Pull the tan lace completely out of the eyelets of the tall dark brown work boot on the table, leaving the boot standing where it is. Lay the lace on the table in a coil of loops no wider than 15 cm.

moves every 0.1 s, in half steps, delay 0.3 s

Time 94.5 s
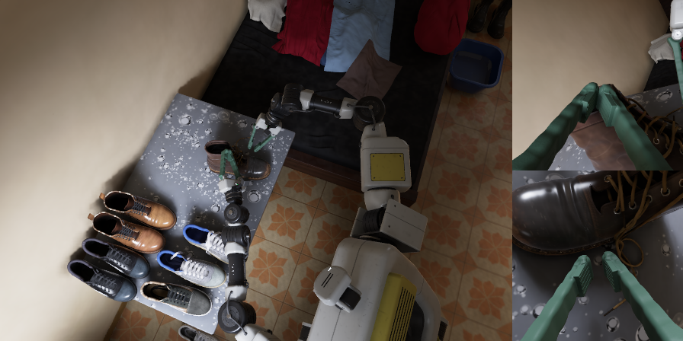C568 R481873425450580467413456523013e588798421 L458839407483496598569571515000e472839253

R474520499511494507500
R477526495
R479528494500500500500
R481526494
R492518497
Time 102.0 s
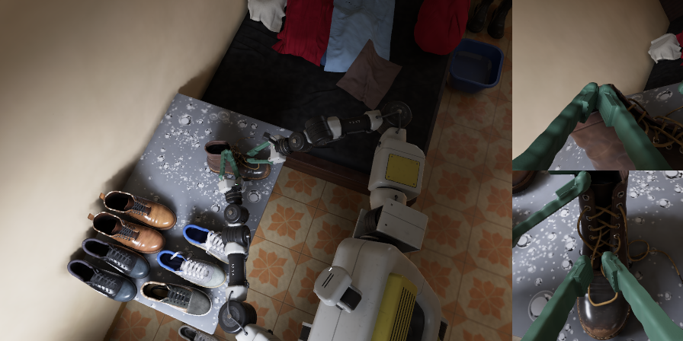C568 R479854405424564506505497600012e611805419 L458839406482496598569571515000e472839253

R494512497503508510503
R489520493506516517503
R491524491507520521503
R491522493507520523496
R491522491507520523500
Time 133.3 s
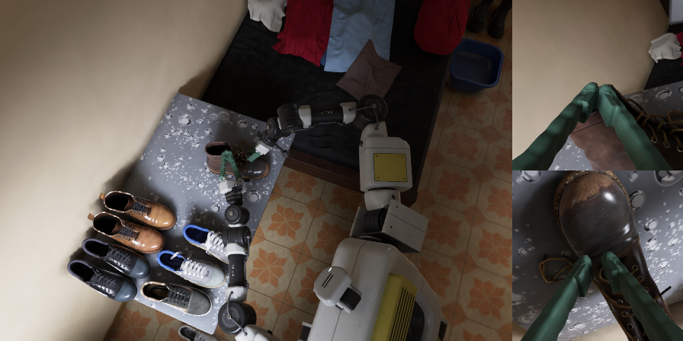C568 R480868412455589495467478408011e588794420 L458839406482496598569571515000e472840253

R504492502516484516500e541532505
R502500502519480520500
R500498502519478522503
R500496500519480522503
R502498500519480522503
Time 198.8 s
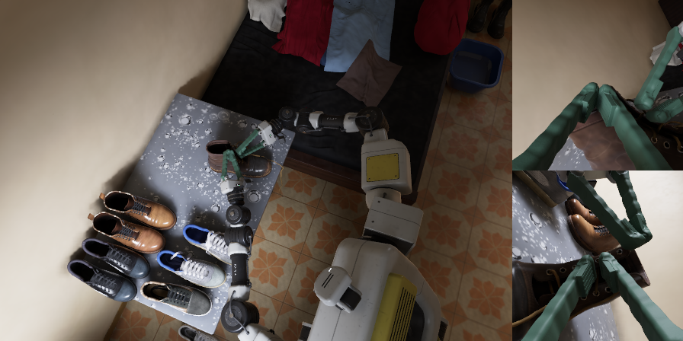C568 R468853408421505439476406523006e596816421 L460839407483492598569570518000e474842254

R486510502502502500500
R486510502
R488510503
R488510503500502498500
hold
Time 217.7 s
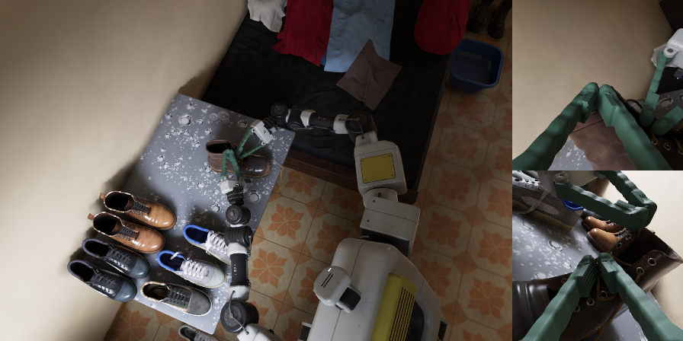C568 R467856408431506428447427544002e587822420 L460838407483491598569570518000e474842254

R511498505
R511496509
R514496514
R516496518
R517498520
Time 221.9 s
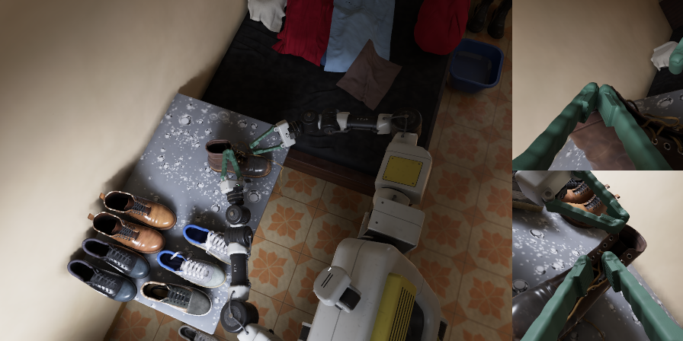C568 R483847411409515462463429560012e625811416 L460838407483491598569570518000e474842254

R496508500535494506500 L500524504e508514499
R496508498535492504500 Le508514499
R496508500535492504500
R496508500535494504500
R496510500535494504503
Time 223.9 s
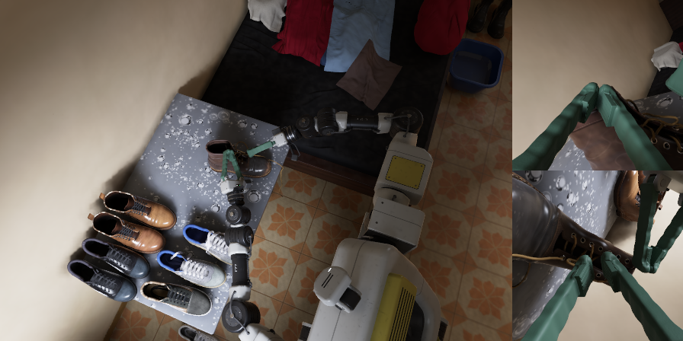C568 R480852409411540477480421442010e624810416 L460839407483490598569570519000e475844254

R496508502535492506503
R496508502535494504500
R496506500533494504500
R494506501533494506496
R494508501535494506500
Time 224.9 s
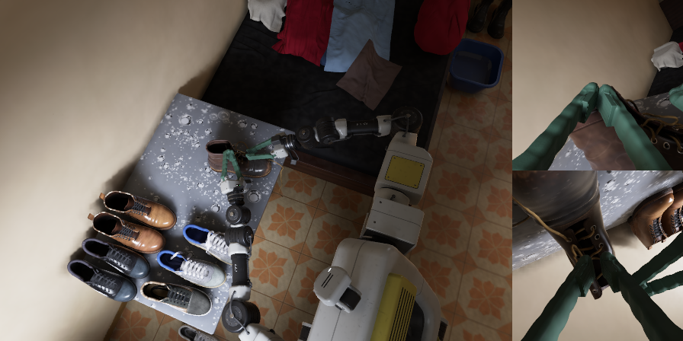C568 R478855408409541493495472404008e624810416 L460839407483490598569570519000e475844254

R494506501535494506500
R492506501531494506500
R486510502525496505500
R476512501514498502500
R470514502 L498518502
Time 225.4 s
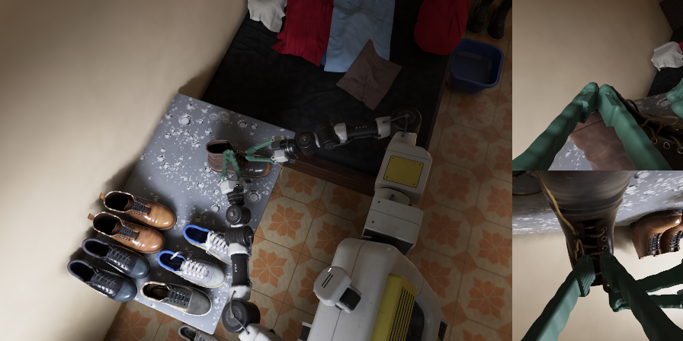C568 R477856408407537500502504400008e623810416 L460839407483490598569570519000e475844254

R476510503
R490506503500500500500
hold
hold
R497510504500502500500
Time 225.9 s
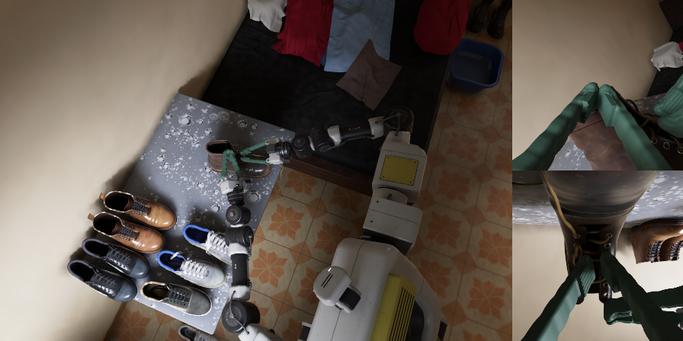C568 R471858408407536502503514401008e618812418 L460839407483490598569570519000e475844254

R495516507500504500500
R495514511
R498508516
R498504518
R498504518
R495504513
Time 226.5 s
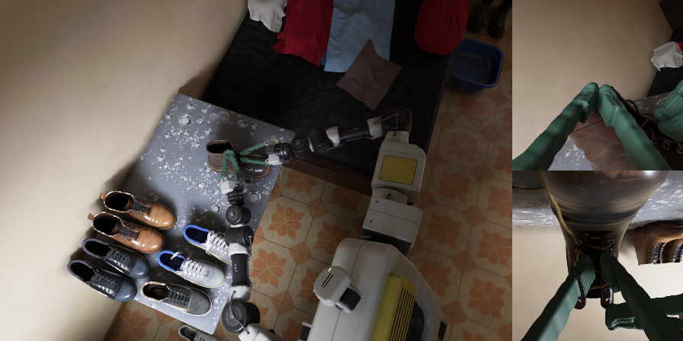C568 R471860409407535503502514401008e617812418 L460839407483490598569570519000e475844254

R493506509
R489506505
R488508503
hold
hold
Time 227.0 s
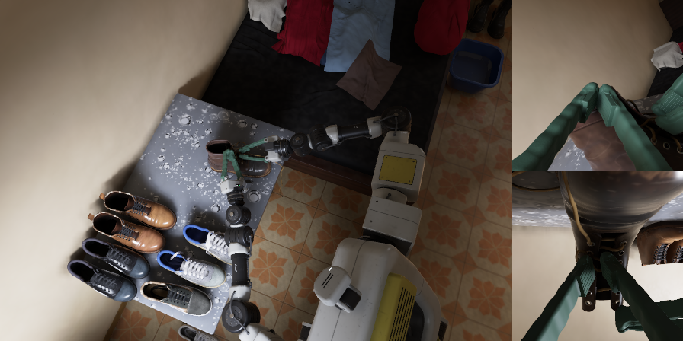C568 R470861413407535503502514401008e616812418 L460839407483490598569570519000e475844254

hold
R500502502500502500497
R504500503
R508498503
R508496501498498500503
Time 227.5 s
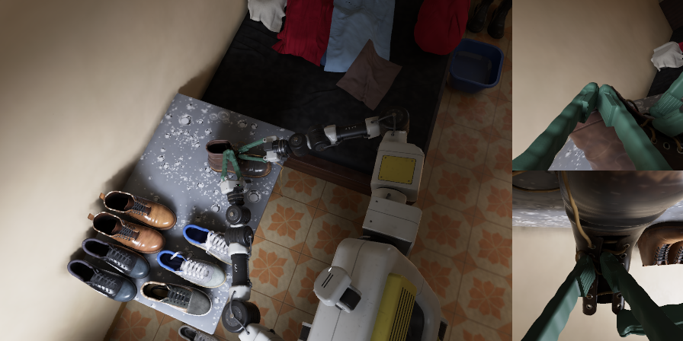C568 R469861413407535504502514401008e615813419 L460839407483490598569570519000e475844254

R504498502
hold
hold
hold
hold
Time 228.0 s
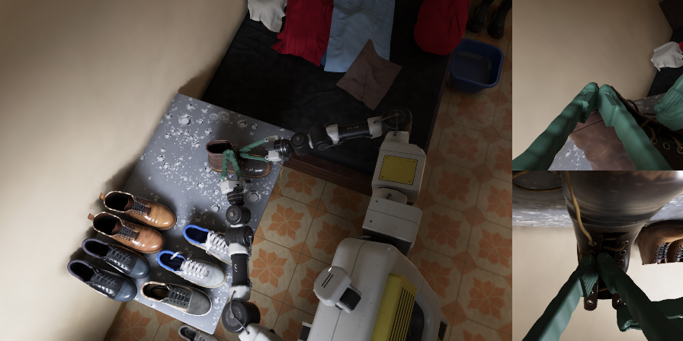C568 R471860413406535503502513401005e617812418 L460839407483490598569570519000e475844254

hold
R496498500507496511500
R494494499513490523500
R494494499516486528500
R492490499516486530500
R494492499516486530500
R494492499516488528500
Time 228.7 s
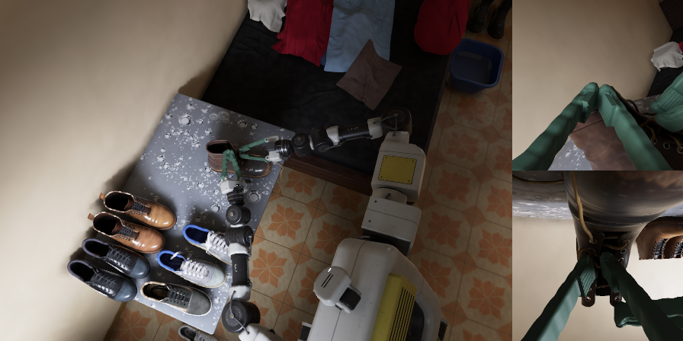C568 R470860413404528501504518402008e617813418 L460839407483490598569570519000e475844254

R496496500510492517500
hold
hold
hold
R496504500496502500500
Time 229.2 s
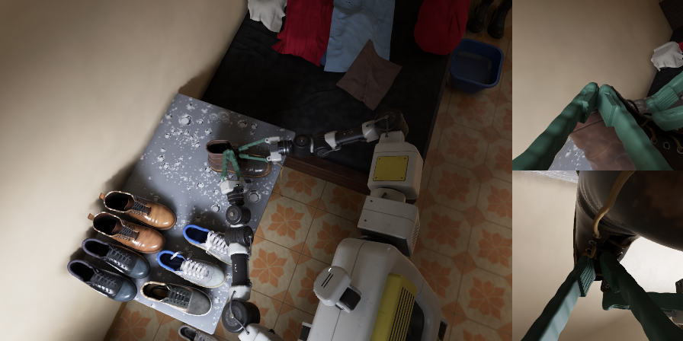C568 R469857412400505492509533406008e613817419 L460839407483490598569570519000e475844254

R494506503494504501500
R492506503494504501500
R492506503496504500500
R492506503496504502500
R492506503494504503500
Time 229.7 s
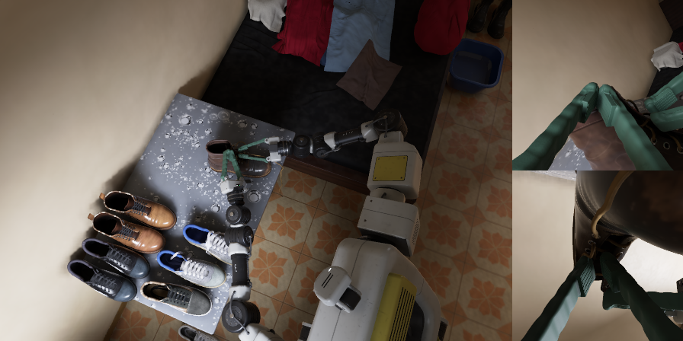C568 R468857412400504493507531405008e612818419 L460839407483490598569570519000e475844254

hold
hold
hold
R496504502
hold
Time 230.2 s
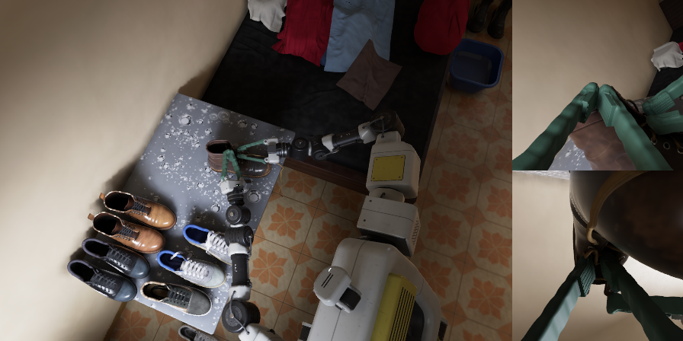C568 R467858413400502496504527404008e610819419 L460839407483490598569570519000e475844254

hold
R496504502500500498495
hold
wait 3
R498506502
hold
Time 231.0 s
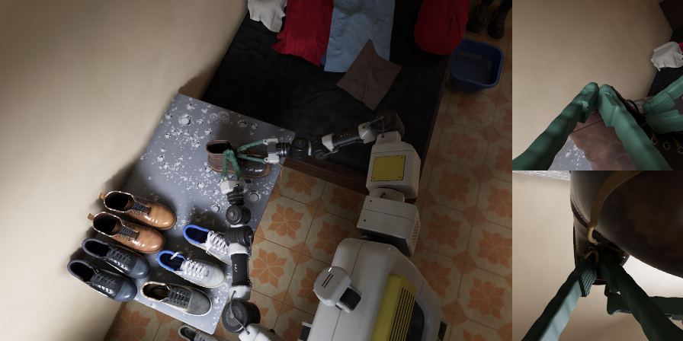C568 R467858413400503497504527404003e610819419 L460839407483490598569570519000e475844254

hold
hold
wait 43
R502504504
R509504505
R511502507
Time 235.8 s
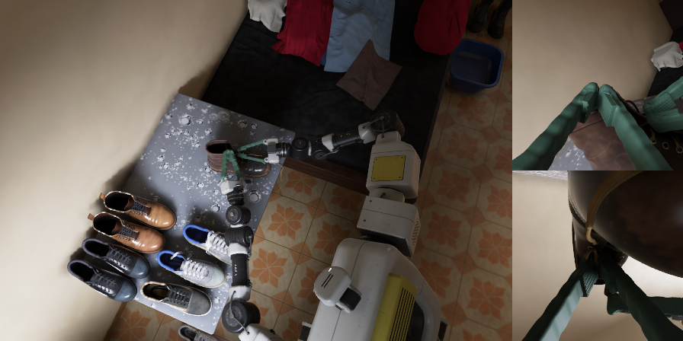C568 R467858413400503496504527404002e610819419 L460839407483490598569570519000e475844254

R513500508
R514498518
R518496528
R520496534
R520498534500502498500
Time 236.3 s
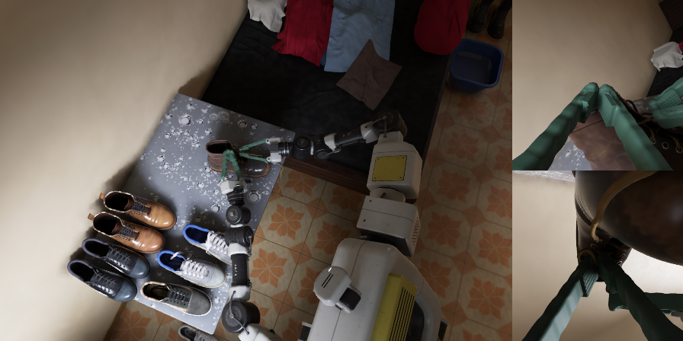C568 R470858414400503496504527404001e612818419 L460839407483490598569570519000e475844254

R524504531497506490500
R527506525494508485500
R528508517496510482500
R525510505496508482500
R518510482
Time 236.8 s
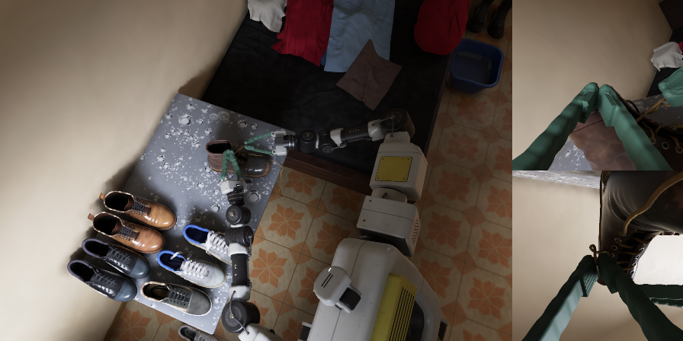C568 R476857422400508499503526403001e618815418 L460839407483490598569570519000e475844254

R510508465497502494500
R500508464491506491500
R494508468482512484500
R490506471479512478500
R491506475479512480500
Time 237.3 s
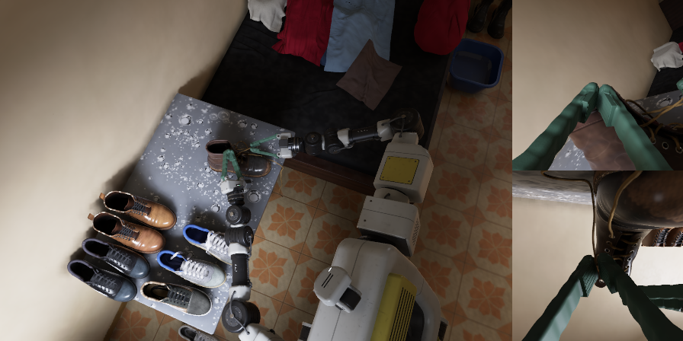C568 R481859418402518504500522402001e625811416 L460839407483490598569570519000e475844254

R494504487486508488500
hold
hold
hold
hold
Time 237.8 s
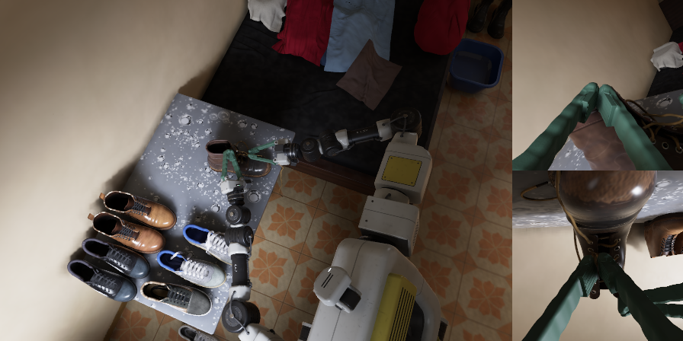C568 R479860412406533509493508401001e625811416 L460839407483490598569570519000e475844254

hold
hold
hold
hold
hold
hold
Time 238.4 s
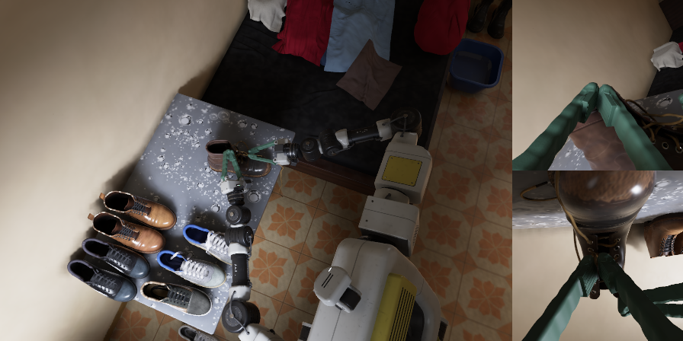C568 R479860412406533509493508401001e625811416 L460839407483490598569570519000e475844254

hold
hold
hold
hold
hold
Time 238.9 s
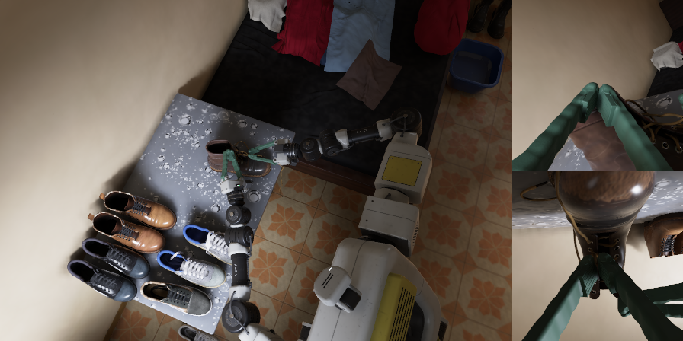C568 R479860412406533509493508401001e625811416 L460839407483490598569570519000e475844254

hold
hold
hold
hold
hold
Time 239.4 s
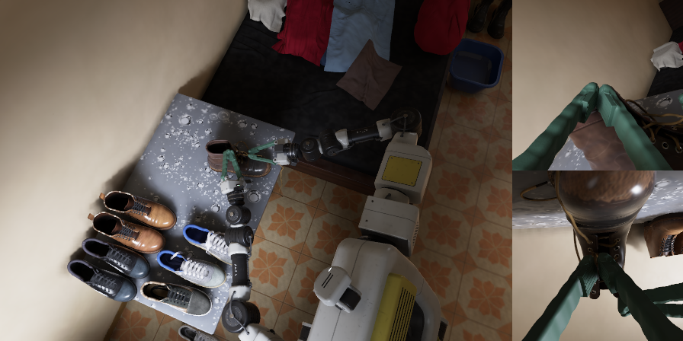C568 R479860412406533509493508401001e625811416 L460839407483490598569570519000e475844254

hold
hold
hold
hold
hold
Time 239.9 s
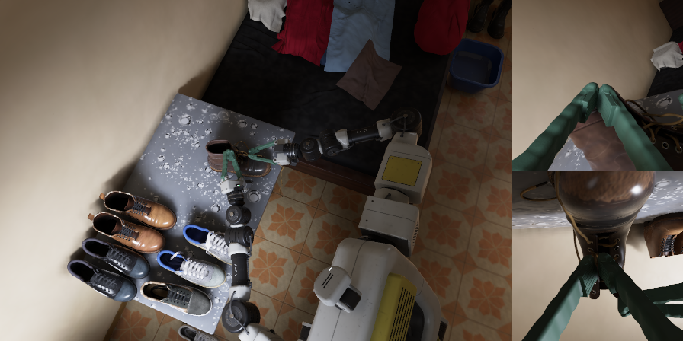C568 R479860412406533509493508401001e625811416 L460839407483490598569570519000e475844254

hold
hold
hold
hold
hold
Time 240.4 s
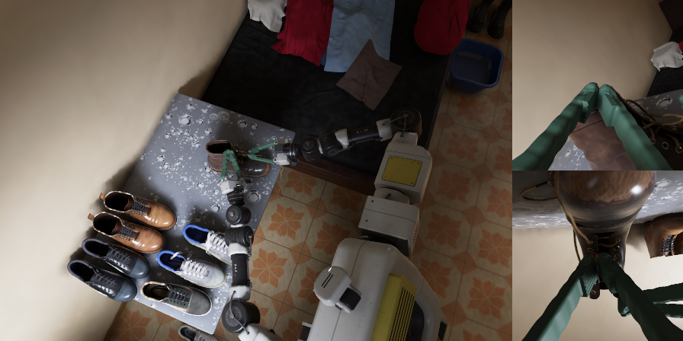C568 R479860412406533509493508401001e625811416 L460839407483490598569570519000e475844254

hold
hold
hold
hold
hold
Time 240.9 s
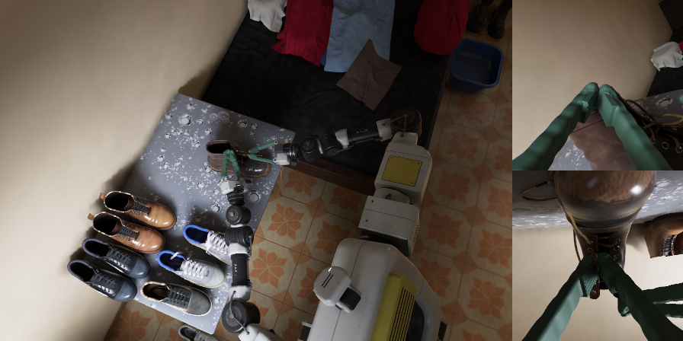C568 R479860412406533509493508401001e625811416 L460839407483490598569570519000e475844254

hold
hold
hold
hold
hold
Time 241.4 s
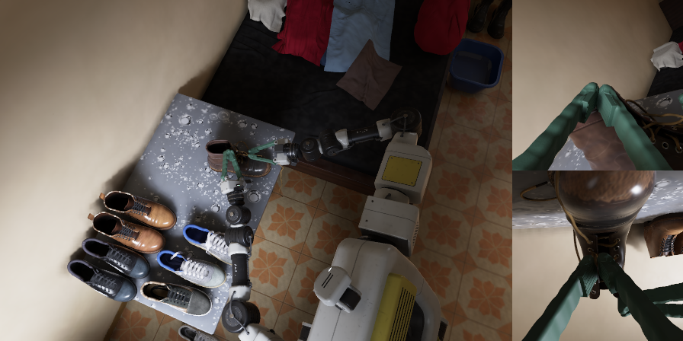C568 R479860412406533509493508401001e625811416 L460839407483490598569570519000e475844254

hold
hold
hold
hold
R500504502500500500507
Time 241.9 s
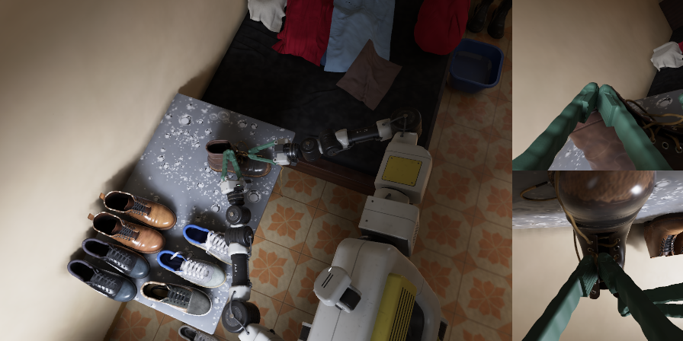C568 R479860412406533509493508401001e625811416 L460839407483490598569570519000e475844254

hold
R498502502
hold
hold
hold
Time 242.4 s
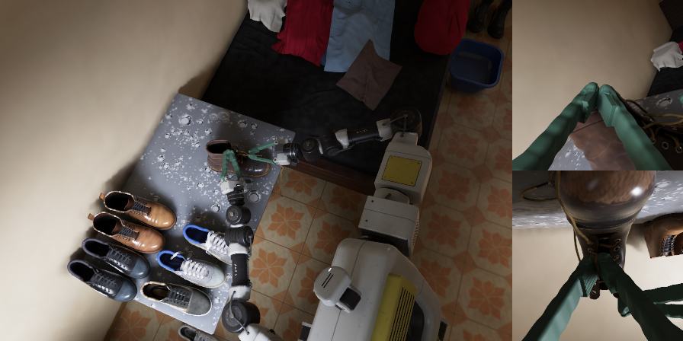C568 R479860412406533509493508401003e625811416 L460839407483490598569570519000e475844254

hold
hold
R498500502
R496486502
R492472503
R488472501502498504500
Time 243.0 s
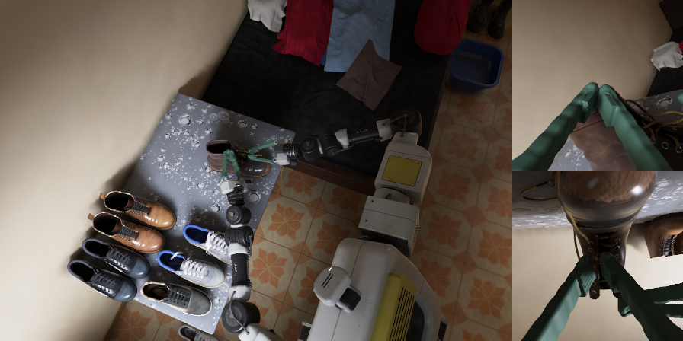C568 R479860412406533509493508401007e625811416 L460839407483490598569570519000e475844254

R486480502505496507500
R482494502510492515500
R480502502515488520500
R480506504515486524500
R482508504515486524500
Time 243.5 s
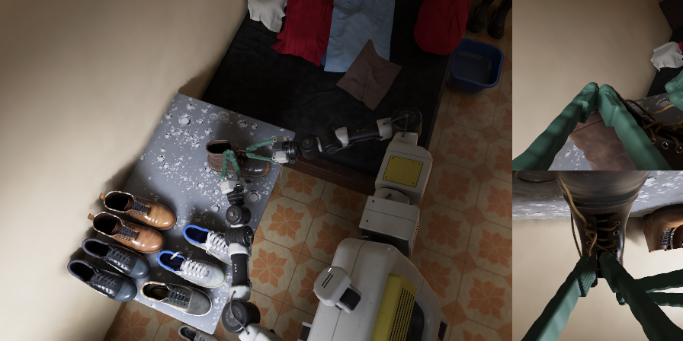C568 R477854412405530509494510401007e624810416 L460839407483490598569570519000e475844254

R480510504517486524500
R482508502515488522500
R490508501508494515500
hold
R498502502
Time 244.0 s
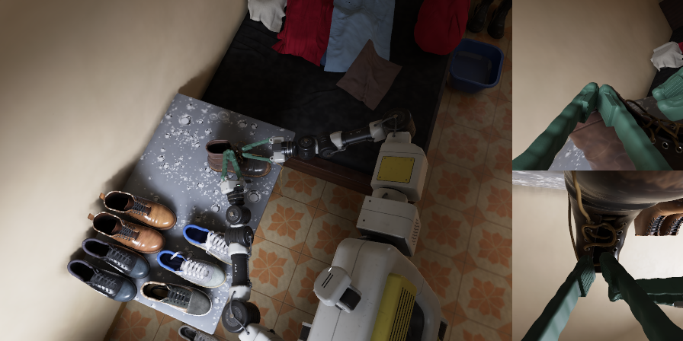C568 R472855412400509499503524403007e618815418 L460839407483490598569570519000e475844254

hold
R498502502500498498500
R503506506493488493500
R507508509488480487500
R509508509486476486500
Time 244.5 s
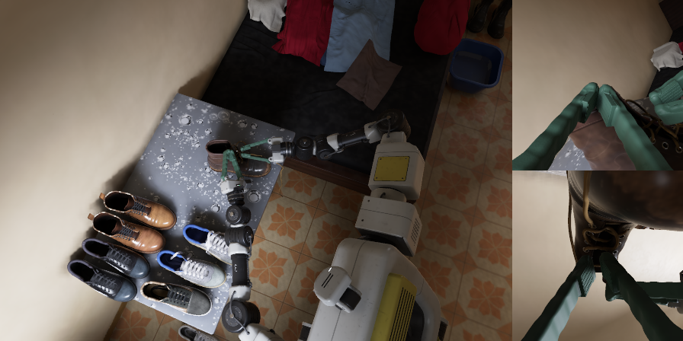C568 R471855412400503497504527404007e615817418 L460839407483490598569570519000e475844254

R507510507486474484500
R503514510486474484500
R499516510484474484500
R495520511484474484500
R491522511486474484500
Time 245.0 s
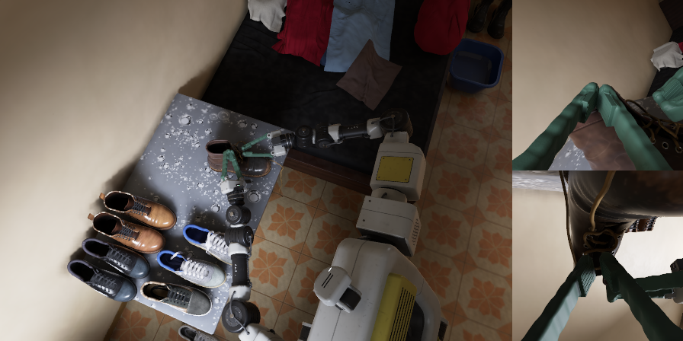C568 R473857413403512479523517404007e617815418 L460839407483490598569570519000e475844254

R487524512486474486500
R487520512488478485500
R493514507493488491500
hold
hold
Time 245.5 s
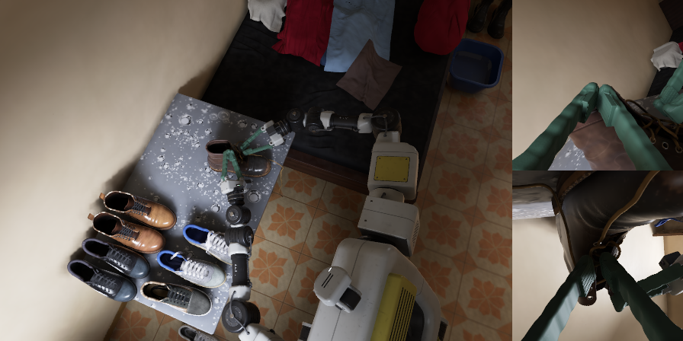C568 R472861416414520454547499412007e607817420 L460839407483490598569570519000e475844254

hold
R494504501
R492504497
R489504495
R489504495
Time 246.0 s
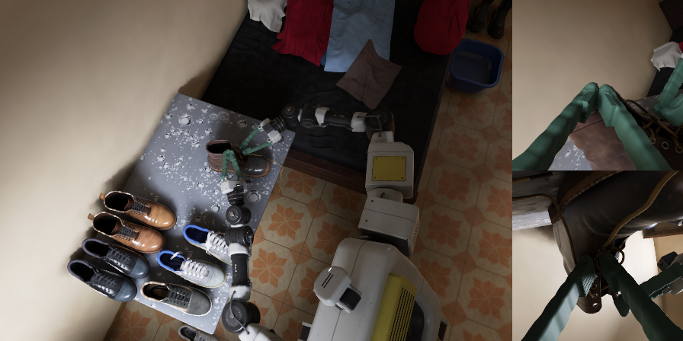C568 R471863416417522449552494415007e603818420 L460839407483490598569570519000e475844254

hold
R492506497
hold
hold
hold
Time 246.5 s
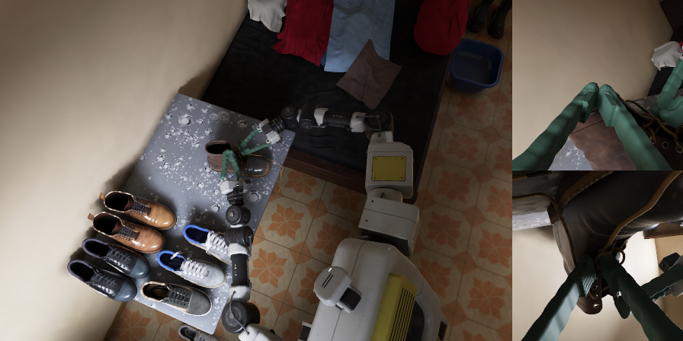C568 R470863416417522449551495414007e602819420 L460839406483491598569570519000e474844254

R498504498490506499500
R498504500480516498500
R500504502476520499500
R502504502476520499500
R500504502480516498500
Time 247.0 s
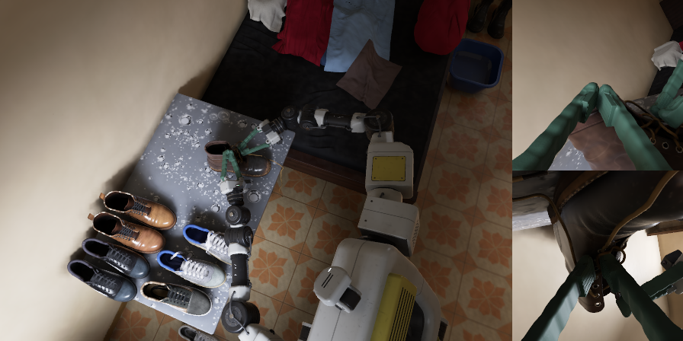C568 R469863416415520451548490413007e603819420 L460839406483490598568570519000e474844254

R498502500486512498500
R494504499492506499500
R492504497
hold
hold
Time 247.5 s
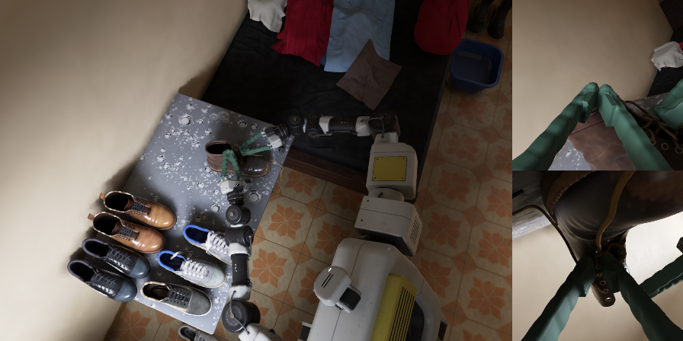C568 R470863416409513462534475409007e608820419 L460839407483490598569570519000e475844254

hold
R496504502
R499502506
R501502510
R503500512502498500500
R501500512506492497500
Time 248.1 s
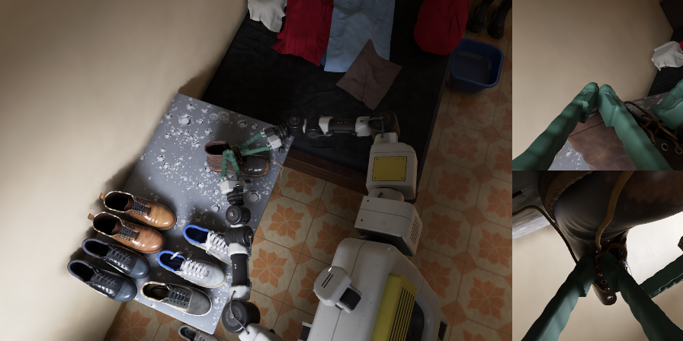C568 R469863416409513462534474410007e608820419 L460839407483490598568570519000e475844254

R499500510511484495500
R497502510513482494500
R497500510511484495500
R499502508508490497500
hold
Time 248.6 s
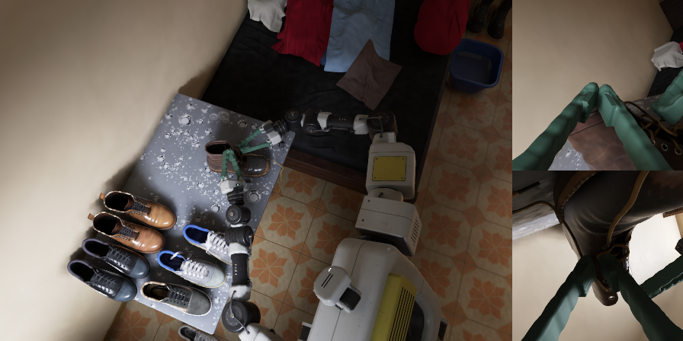C568 R470863419412517455541479411007e606820420 L460839407483490598569570519000e475844254

R498502500
hold
hold
hold
R498504500511496505500
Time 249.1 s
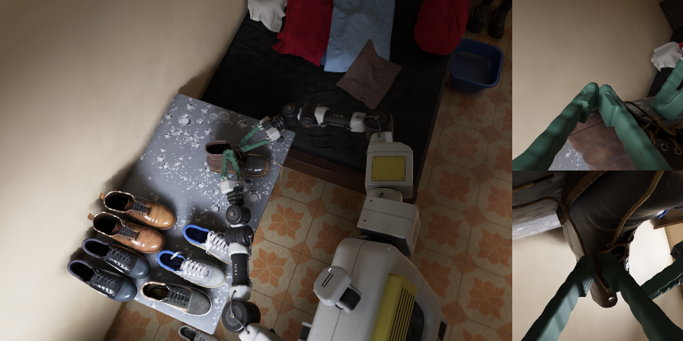C568 R470863420415521451546482413007e603819420 L460839407483490598569570519000e475844254

R498504498522494511500
R496504498526494515500
R498506498526494515500
R496506497526492515500
R496504497524494513500
R498502498515496508500
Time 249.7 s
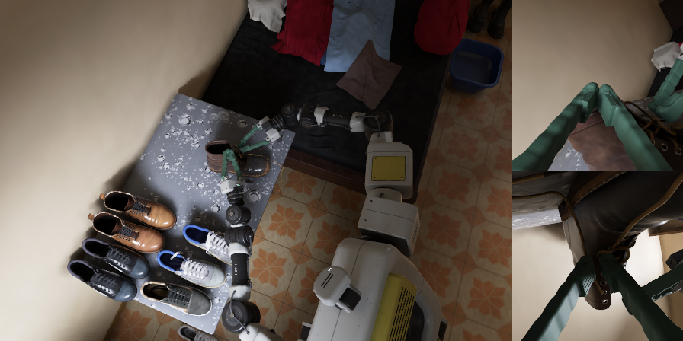C568 R469863419415521451550497413007e602819420 L460839407483490598569570519000e475844254

hold
hold
hold
R499502508
R498500514
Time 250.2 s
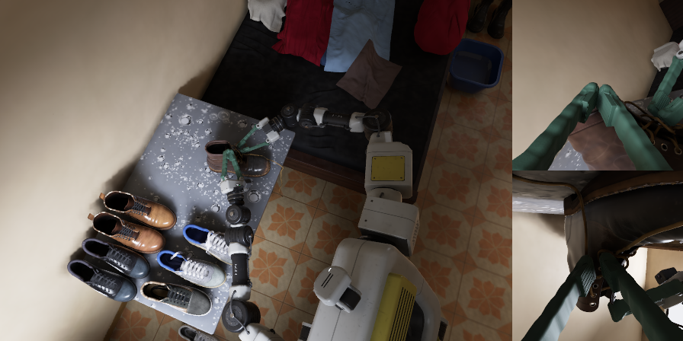C568 R469863419416521451553516417007e602819420 L460839407483490598569570519000e475844254

R498498516
R500496516
R506494515
R510492515
R514492514
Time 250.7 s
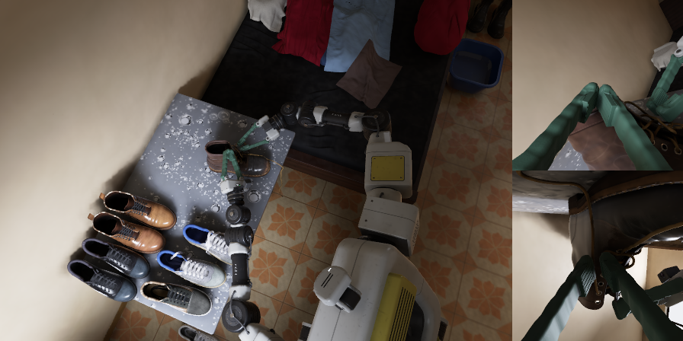C568 R469863421416521451553516417007e601819420 L460839407483490598569570519000e475844254

R512490513
R507494507
hold
hold
hold
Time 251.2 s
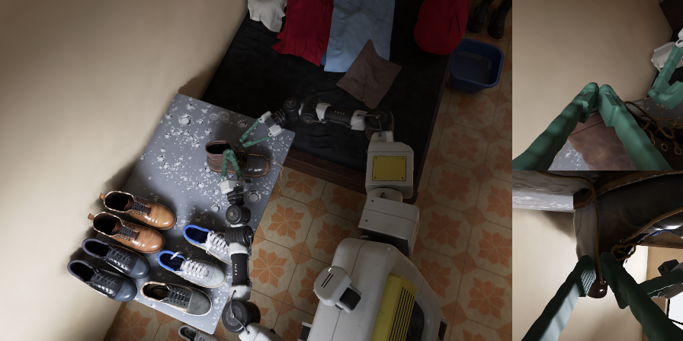C568 R472860424416521451553516417007e603818420 L460839407483490598569570519000e475844254

R502502498488510499500
R503502494476520499505
R505504491471522497500
R505502489471522497503
R503504490469524498500
R503506492469524498500
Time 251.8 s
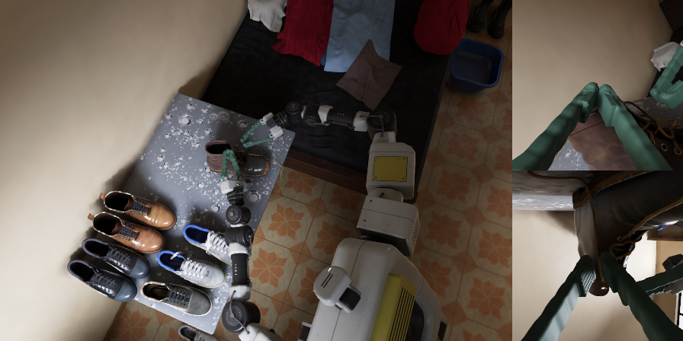C568 R472860424412518455547508412007e606819420 L460839407483490598569570519000e475844254

R501508492471522497500
R499510492471522497500
R499512492471522497500
R499512492474520499500
R500508496484514500500
